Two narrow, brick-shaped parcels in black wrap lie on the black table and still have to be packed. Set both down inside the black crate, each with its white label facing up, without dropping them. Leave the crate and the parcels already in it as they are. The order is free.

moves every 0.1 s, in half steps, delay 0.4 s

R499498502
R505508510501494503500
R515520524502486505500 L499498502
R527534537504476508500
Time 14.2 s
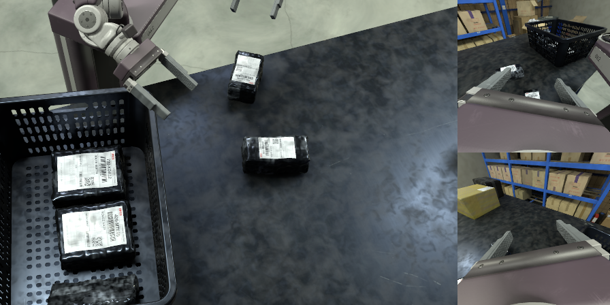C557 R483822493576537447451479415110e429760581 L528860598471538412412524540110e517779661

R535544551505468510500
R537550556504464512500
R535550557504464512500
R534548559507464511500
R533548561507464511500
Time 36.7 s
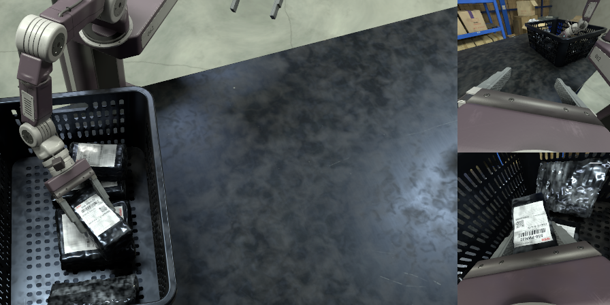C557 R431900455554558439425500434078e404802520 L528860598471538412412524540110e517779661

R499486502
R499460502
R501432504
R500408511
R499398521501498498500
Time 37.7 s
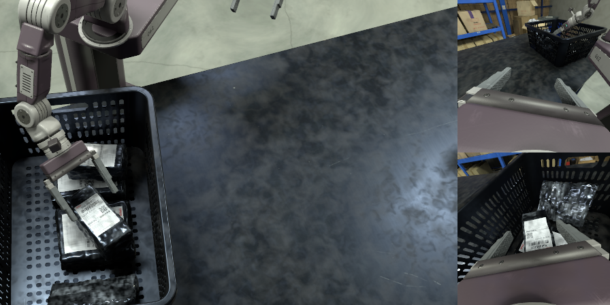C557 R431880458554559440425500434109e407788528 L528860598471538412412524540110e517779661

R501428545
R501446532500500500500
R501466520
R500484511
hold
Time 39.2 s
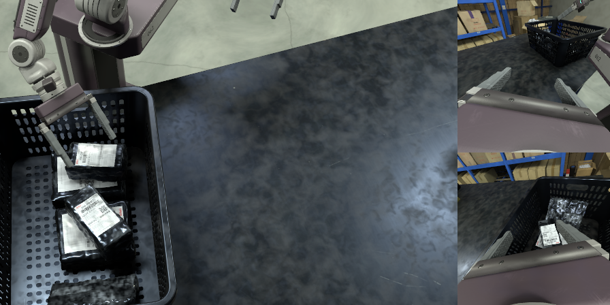C557 R431850475554559439425500434109e416765557 L528860598471538412412524540110e517779661

hold
hold
hold
hold
hold
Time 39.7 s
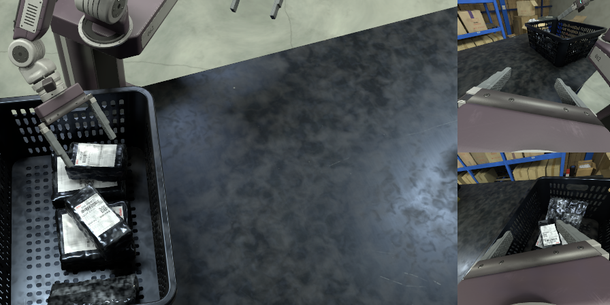C557 R431850475554559439425500434109e416765557 L528860598471538412412524540110e517779661

done
